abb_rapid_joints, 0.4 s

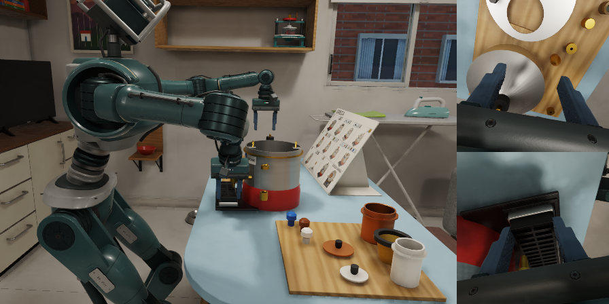R joints 88 34 -108 118 -100 58 -3, 362 -47 49, 1 28 -96, -100 4 0, 50. L joints 87 50 -75 70 84 -100 107, 551 371 190, 0 0 -100, -100 6 0, 66. Torso joints 338. Base. Camera 266 -1037 428, 9 97 -24, 100 -9 2
T_ROB_R: MoveAbsJ [87.9,34.3,-108.2,117.6,-99.9,57.8,-3.1], vmax, fine, tool0;
T_ROB_R: g_MoveTo 49.9;
T_ROB_L: MoveAbsJ [86.6,49.7,-75.4,70.3,84.0,-100.3,106.6], vmax, fine, tool0;
T_ROB_L: g_MoveTo 66.1;
Set_torso [338.0];
Set_base [0.0,0.0,0.0];

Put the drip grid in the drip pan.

T_ROB_R: MoveAbsJ [86.7,33.9,-108.8,116.9,-101.3,57.0,-3.1], vmax, fine, tool0;
T_ROB_R: g_MoveTo 43.9;
T_ROB_L: MoveAbsJ [86.6,49.6,-75.4,70.2,84.0,-100.3,106.5], vmax, fine, tool0;
Set_base [-0.1,0.0,0.0];
